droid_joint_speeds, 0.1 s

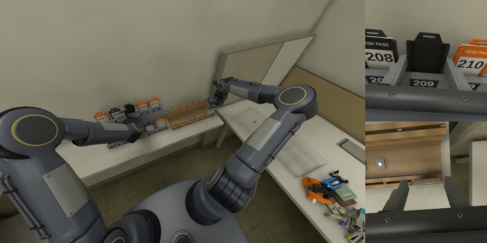R joints 59 35 48 87 -49 51 -1, 521 -450 100, 30 1 -95, 2 -100 0, 57. L joints -21 44 1 111 36 -53 143, 612 61 168, 95 2 -31, 2 -100 0, 60. Torso joints 496. Base. Camera 43 -31 684, 58 -24 -78, -39 -92 0

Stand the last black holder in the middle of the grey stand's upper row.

[0.00, 0.00, 0.00, 0.00, 0.00, 0.00, 0.00, 0.48, 0.00, 0.00, 0.00, 0.00, 0.00, 0.00, 0.00, 0.51, 0.000, 0.000, 0.000, 0.00]
